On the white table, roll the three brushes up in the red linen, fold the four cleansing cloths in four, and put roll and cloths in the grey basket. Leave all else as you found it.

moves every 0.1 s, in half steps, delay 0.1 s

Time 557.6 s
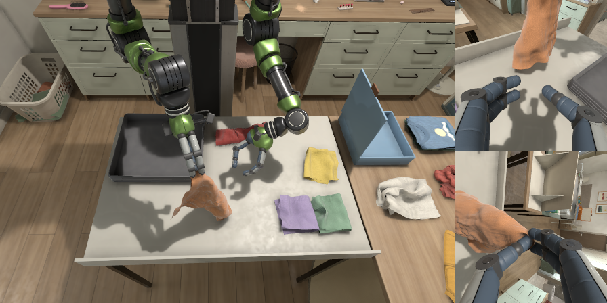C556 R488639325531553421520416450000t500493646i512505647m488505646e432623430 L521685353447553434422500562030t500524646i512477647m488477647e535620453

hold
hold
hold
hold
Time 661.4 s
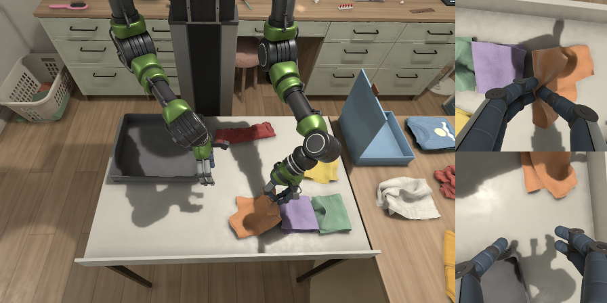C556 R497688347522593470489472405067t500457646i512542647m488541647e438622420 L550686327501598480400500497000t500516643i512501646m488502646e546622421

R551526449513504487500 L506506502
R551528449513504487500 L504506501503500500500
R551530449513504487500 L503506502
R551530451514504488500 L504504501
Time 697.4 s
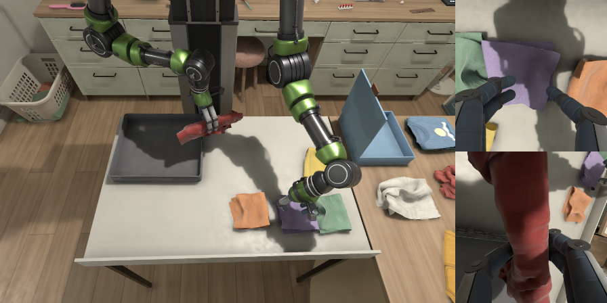C556 R492680392527585455543448426015t500480646i512513647m488511648e407624442 L565698324500600498400500497043t500531646i512470647m488470647e553623404

R431498496502468507500
R436500497505466507500
R436500497507466508500
R440500498508466509500
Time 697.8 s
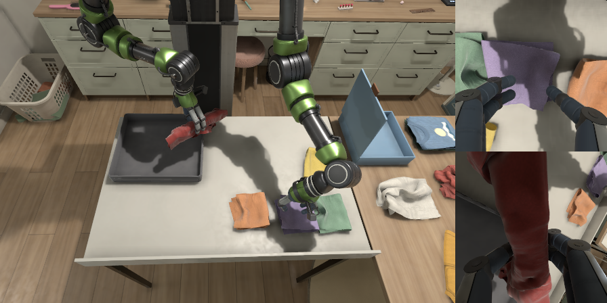C556 R481680391532586461557450435015t500480646i512513647m488511648e402621450 L565698324500600498400500497043t500531646i512470647m488470647e553623404

R443500498508466509500
R446500498508468509500
R446502498510468510500
R447500499510468510500
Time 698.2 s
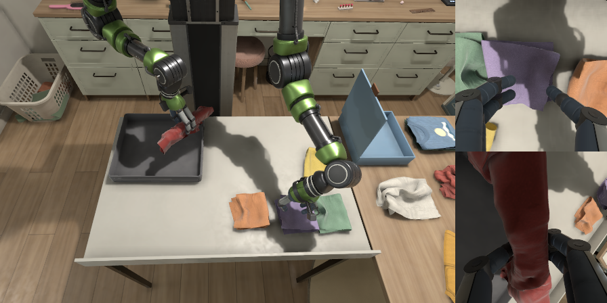C556 R470680391535590473572456446015t500480646i512513647m488511648e405619460 L565698324500600498400500497043t500531646i512470647m488470647e553623404

R450500499507466511500
R452502500506466512500
R454502500504466511500
R456504498503466512500
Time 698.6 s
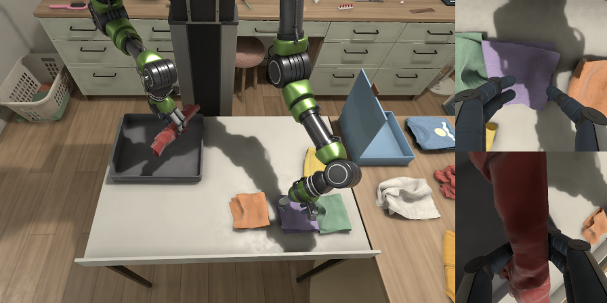C556 R462680391533593484584463460015t500480646i512513647m488511648e409619464 L565698324500600498400500497043t500531646i512470647m488470647e553623404

R458506498504466514500
R460508499503468515500
R463510499503468515500
R464514500502468517500
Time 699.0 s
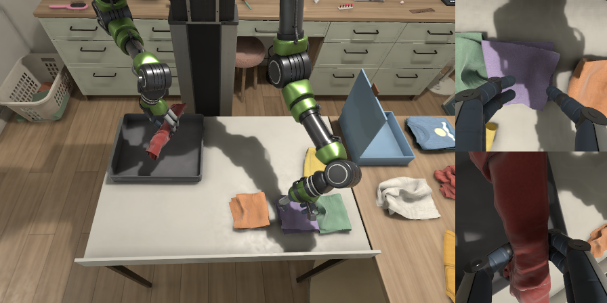C556 R456681390530595491591469474015t500480646i512513647m488511648e411619465 L565698324500600498400500497043t500531646i512470647m488470647e553623404

R466516501502468517500
R469522501502470520500
R472528500502472520500
R477538500502476517500
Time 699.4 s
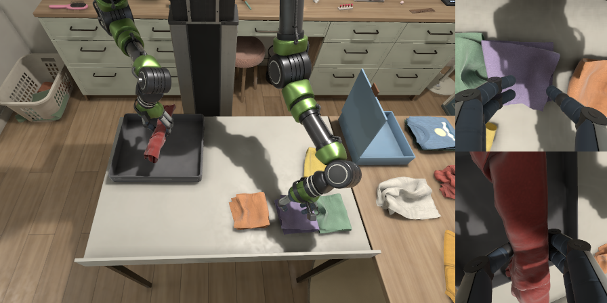C556 R450684390522598497597478490015t500480646i512513647m488511648e412619465 L565698324500600498400500497043t500531646i512470647m488470647e553623404

R484544500500482513500
R492540501500488510500
R496532502
R498518503
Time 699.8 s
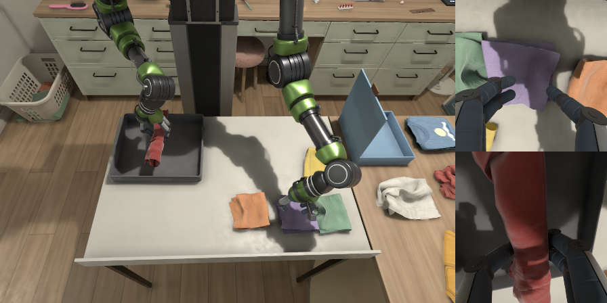C556 R447691390514599500599486501015t500481646i512513647m488511648e412620463 L565698323500600498400500497043t500531646i512470647m488470647e553623404

hold
R499502502
hold
hold
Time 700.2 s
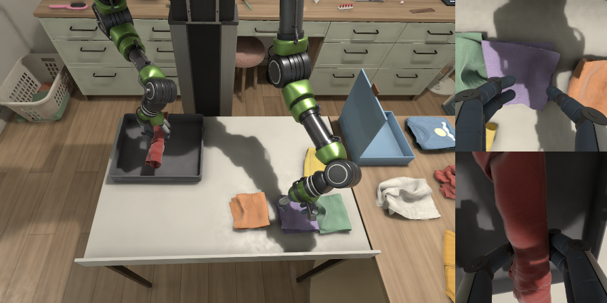C556 R447693390512599500599488502015t500481646i512513647m488512648e411620462 L565698324500600498400500497043t500531646i512470647m488470647e553623404

hold
hold
hold
R502500501
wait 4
R499506502
R498514503499498502500
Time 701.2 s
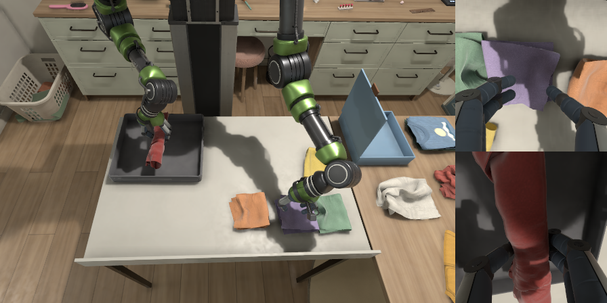C556 R447694390512599500599488502015t500481646i512513647m488512648e412620462 L565698324500600498400500497043t500531646i512470647m488470647e553623404

R493524502500498503500
R489530501499500504500
R482530501501500506500
R474526500
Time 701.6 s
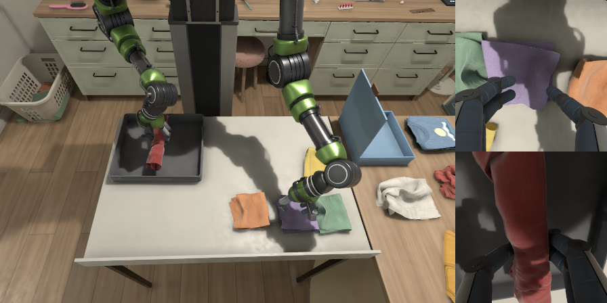C556 R446698390510599500599490503015t500481646i512513647m488512648e412621461 L565698324500600498400500497043t500531646i512470647m488470647e553623404

R468522502499500504500
R463518501499500504500
R462516503499500507500
R462516500499500507500
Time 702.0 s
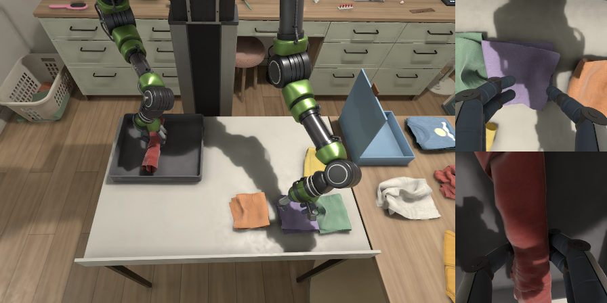C556 R441701390508600500600492503015t500481646i512513647m488511648e414620463 L565698324500600498400500497043t500531646i512470647m488470647e553623404

R462516500498500509500
R463518501498500509500
R463516501498500509500
R463514501499500507500
